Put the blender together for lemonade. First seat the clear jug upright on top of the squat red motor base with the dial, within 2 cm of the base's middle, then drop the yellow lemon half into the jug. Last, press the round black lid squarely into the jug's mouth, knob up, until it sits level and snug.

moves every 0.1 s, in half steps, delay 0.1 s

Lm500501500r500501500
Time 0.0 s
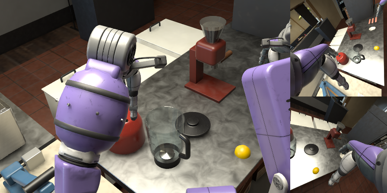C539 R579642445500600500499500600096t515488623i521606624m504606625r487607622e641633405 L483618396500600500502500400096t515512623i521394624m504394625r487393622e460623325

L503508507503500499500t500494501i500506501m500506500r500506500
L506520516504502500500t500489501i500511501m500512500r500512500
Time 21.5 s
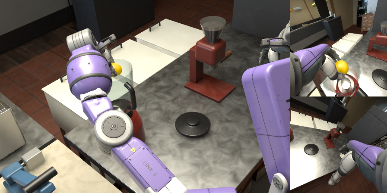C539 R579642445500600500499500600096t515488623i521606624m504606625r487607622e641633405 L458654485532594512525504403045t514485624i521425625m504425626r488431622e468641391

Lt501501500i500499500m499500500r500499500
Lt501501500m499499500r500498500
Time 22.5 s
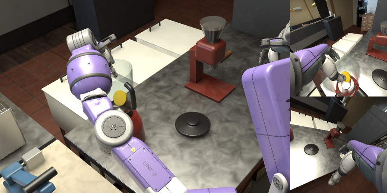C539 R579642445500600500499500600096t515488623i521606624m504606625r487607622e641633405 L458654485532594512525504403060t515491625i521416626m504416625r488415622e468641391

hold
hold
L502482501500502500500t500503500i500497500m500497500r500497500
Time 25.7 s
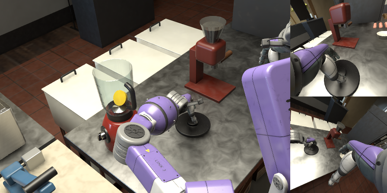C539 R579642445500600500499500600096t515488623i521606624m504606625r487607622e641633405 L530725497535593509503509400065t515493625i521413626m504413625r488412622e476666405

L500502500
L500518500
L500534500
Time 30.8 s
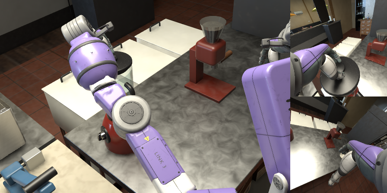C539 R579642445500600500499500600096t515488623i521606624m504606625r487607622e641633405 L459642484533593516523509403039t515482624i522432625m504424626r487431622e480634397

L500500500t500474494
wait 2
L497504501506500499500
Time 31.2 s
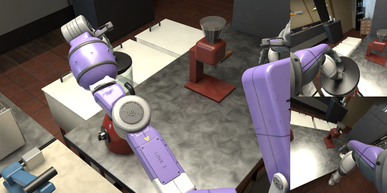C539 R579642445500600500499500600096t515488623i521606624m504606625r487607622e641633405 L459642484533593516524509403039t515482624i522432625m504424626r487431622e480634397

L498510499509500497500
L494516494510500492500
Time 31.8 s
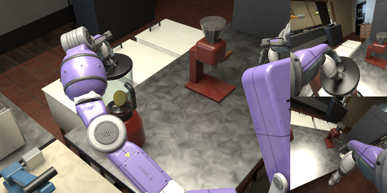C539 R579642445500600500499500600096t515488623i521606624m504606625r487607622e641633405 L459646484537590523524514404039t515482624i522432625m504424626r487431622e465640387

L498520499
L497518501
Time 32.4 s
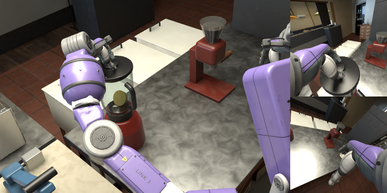C539 R579642445500600500499500600096t515488623i521606624m504606625r487607622e641633405 L459648484537590524524515404039t516481624i522431625m504423626r487430621e462642386

Lt501471492i498515495
Lt501478495i499512497m501511497r500502500
L498512503t500493499i500504499m501504499r500501500
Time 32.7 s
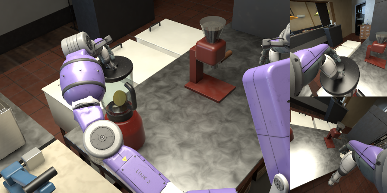C539 R579642445500600500499500600096t515488623i521606624m504606625r487607622e641634405 L459648484537590524524516404039t517480624i522431625m503423626r487430621e462643385

L499502502t500501500i500499500m501500500r500499500
L501500503t500502500m500499500
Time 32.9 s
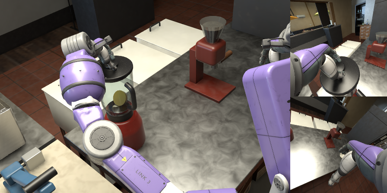C539 R579642445500600500499500600096t515488623i521606624m504606625r487607622e641634405 L459648484537590523524515404040t517481624i522430625m504422626r487430621e463642386

L499500502t500502500i500498500m500498500r500498500
L500500500t500502500i500496500m500498500r500497500
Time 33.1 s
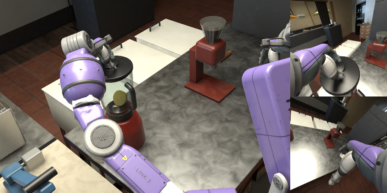C539 R579642445500600500499500600096t515488623i521606624m504606625r487607622e641634405 L459648484537590523524514404042t517483624i522430625m504421626r487429621e463642386

L500500500t500505500i500491500m500495499r500493500
L499498502t499510500i499482500m500491499r500487500
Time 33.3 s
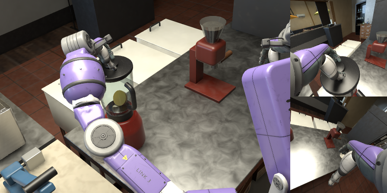C539 R579642445500600500499500600096t515488623i521606624m504606625r487607622e641633405 L459648484537590523524514404045t517484624i522428625m504419626r487427621e463642386

L499496502i499482500r500487500
L503482499t498506500i499492500m500497500
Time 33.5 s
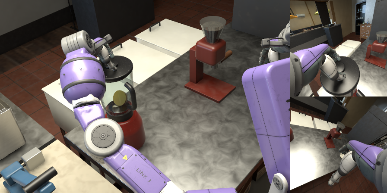C539 R579642445500600500499500600096t515488623i521606624m504606625r487607622e641633405 L458647484537590523524514404055t517488624i522420625m504415626r487421621e463642386

L503468495t499502500
L509458479i500502500
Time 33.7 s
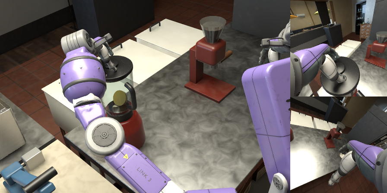C539 R579642445500600500499500600096t515488623i521606624m504606625r487607622e641633405 L459646484537590522524514404067t516493624i521410625m504411625r487413621e464641387

L516458460
L525460435
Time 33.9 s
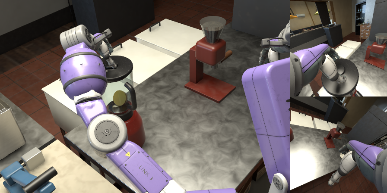C539 R579642445500600500499500600096t515488623i521606624m504606625r487607622e641633405 L459642483537590522524514404067t515494624i521412625m504412626r487413621e465639386

L534464417
L537468410e454514432
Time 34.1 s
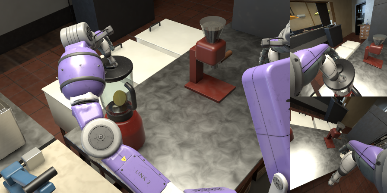C539 R579642445500600500499500600096t515488623i521606624m504606625r487607622e641633405 L462638477537590523524514404066t515494624i521412625m504412626r487412621e461638380

L539468411
L536470419
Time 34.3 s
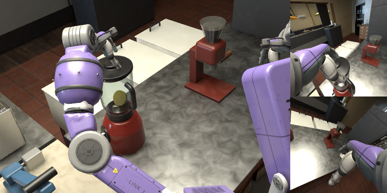C539 R579642445500600500499500600096t515488623i521606624m504606625r487607622e641633405 L466634467537590523524515404066t515494624i521412625m504412626r487412621e456639373

L533472424
L524478441
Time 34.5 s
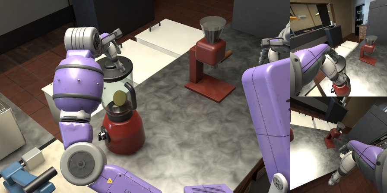C539 R579642445500600500499500600096t515488623i521606624m504606625r487607622e641633405 L469631459536590523524515404066t515494624i521412625m504412626r487412621e453641367

L516486460
L509494482
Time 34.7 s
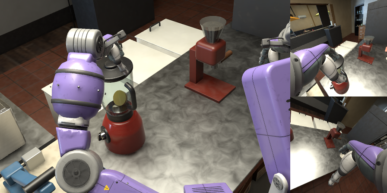C539 R579642445500600500499500600096t515488623i521606624m504606625r487607622e641633405 L472629452536590524525515404066t515494624i521412625m504412626r487412621e451641364

hold
hold
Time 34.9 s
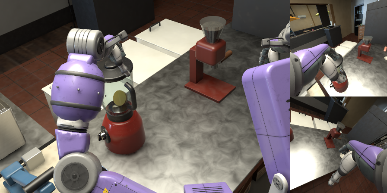C539 R579642445500600500499500600096t515488623i521606624m504606625r487607622e641633405 L473628450537590523524515404066t515494624i521412625m504412626r487412621e451641363

hold
L500500500
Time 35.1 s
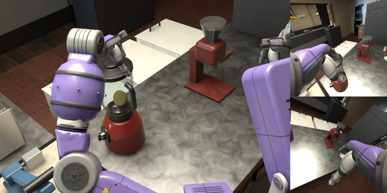C539 R579642445500600500499500600096t515488623i521606624m504606625r487607622e641633405 L473628450537590523524514404066t515494624i521412625m504412626r487412621e451641363

hold
hold
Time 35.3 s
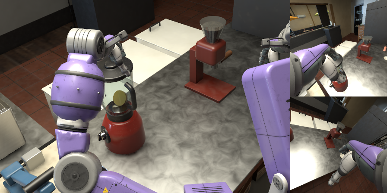C539 R579642445500600500499500600096t515488623i521606624m504606625r487607622e641633405 L473628449537590523524514404066t515494624i521412625m504412626r487412621e451641363

hold
hold
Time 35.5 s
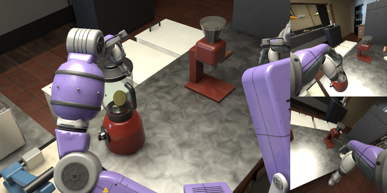C539 R579642445500600500499500600096t515488623i521606624m504606625r487607622e641633405 L473628450537590523524514404066t515494624i521412625m504412626r487412621e451641363

hold
hold
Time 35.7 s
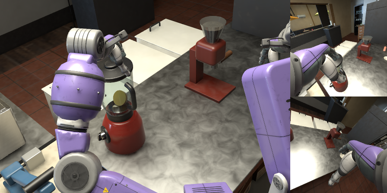C539 R579642445500600500499500600096t515488623i521606624m504606625r487607622e641633405 L473628450537590523524514404066t515494624i521412625m504412626r487412621e451641363

done
